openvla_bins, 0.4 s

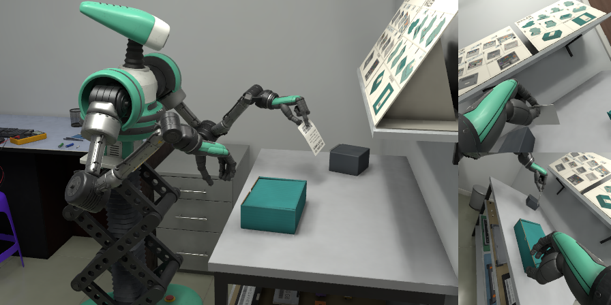R -35 70 1405, 18 90 41, 78 -38 49, 25, tips 15 27 124, 21 67 126, 4 67 125, -13 67 122, -28 70 109. L 252 -95 1700, 53 83 -17, -69 54 48, 0, tips 14 -42 123, 17 -51 125, 6 -45 62, -10 -43 56, -22 -42 51. Base. Camera 636, -1 -95 -30

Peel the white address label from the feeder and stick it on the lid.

138 129 123 127 119 128 66 128 128 128 128 128 128 128 128 128 128 128 128 128 128 128 91 152 60 116 119 114 1 128 128 128 128 128 128 128 128 128 128 128 128 128 128 128 128 128 128
